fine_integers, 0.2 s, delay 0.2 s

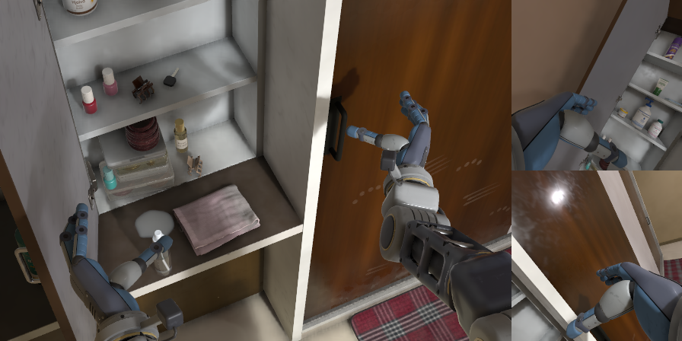R 684 -158 451, 92 34 -17, 35 -94 1, 81, tips 13 -10 103, 18 89 104, 3 90 105, -11 90 102. L 510 232 583, 84 -52 -13, -54 -83 -14, 81, tips 13 10 103, 18 -89 104, 3 -89 105, -11 -90 102. Camera -8 227 1404, 55 -16 -82, -27 -96 1
68406,-15769,45135,-22096,-4085,-18647,8060,1266,-1028,10332,1776,8904,10425,329,8962,10529,-1056,8988,10219,51045,23186,58331,20461,-7417,18672,8060,1259,1026,10333,1776,-8897,10428,335,-8946,10526,-1058,-9014,10208

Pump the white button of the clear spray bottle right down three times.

68419,-15755,45140,-22087,-4088,-18660,3991,5884,7401,7049,2233,11940,8299,324,12210,9217,-1416,11704,8654,51037,23192,58314,20454,-7419,18685,8060,1259,1026,10333,1776,-8897,10428,335,-8946,10527,-1058,-9014,10208
